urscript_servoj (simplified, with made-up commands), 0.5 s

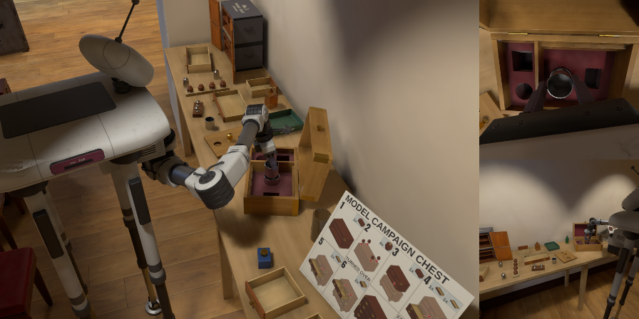R joints 87 107 -72 129 -80 86 64, 621 -124 123, 25 -9 -97, -32 -95 0, 50. Torso joints 535. Base. Camera -56 -1166 1115, 36 70 -62, 88 -48 -3
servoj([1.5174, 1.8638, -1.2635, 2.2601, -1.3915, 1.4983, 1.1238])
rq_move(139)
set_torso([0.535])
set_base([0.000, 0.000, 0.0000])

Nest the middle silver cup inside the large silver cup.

servoj([1.5168, 1.8530, -1.2932, 2.2737, -1.4230, 1.4809, 1.1319])
rq_move(162)
